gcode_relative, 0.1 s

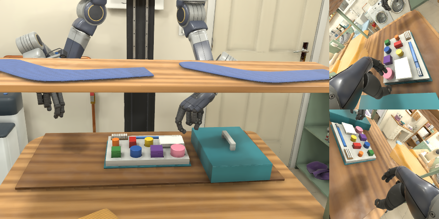R 454 -311 151, 0 0 -100, 82 57 0, 59, tips 15 10 125, 24 83 126, 6 84 126, -10 41 66, -21 39 59. L 531 140 118, 0 0 -100, -37 93 0, 37, tips 15 -21 124, 23 -73 126, 6 -73 125, -10 -40 65, -21 -39 59. Base. Camera 1468 -67 541, -93 12 -35, 11 99 4

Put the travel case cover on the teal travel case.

T1 G91 G1 X0.0 Y0.0 Z0.0 A0.0 B0.0 C0.0 S58.8
T2 G91 G1 X4.9 Y23.8 Z-0.3 A0.1 B-0.1 C-3.6 S37.7
